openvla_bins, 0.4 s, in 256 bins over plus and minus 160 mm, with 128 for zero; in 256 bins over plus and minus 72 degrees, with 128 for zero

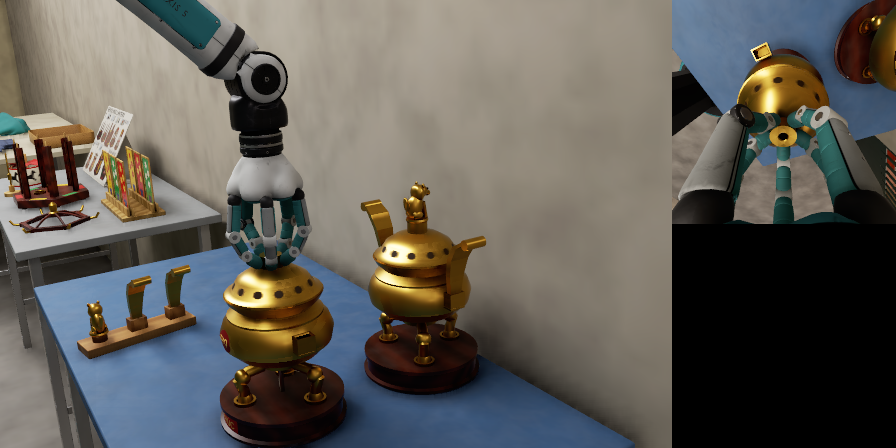R -92 46 1051, 6 96 27, 68 16 -72, 25, tips 0 -21 145, 20 -7 146, 11 16 145, -13 17 146, -20 -6 146. Base. Camera 587, -6 -96 -28

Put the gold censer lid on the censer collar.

127 115 125 128 128 127 43 128 123 129 135 126 130 132 132 130 124 133 131 121 127 131 128 128 128
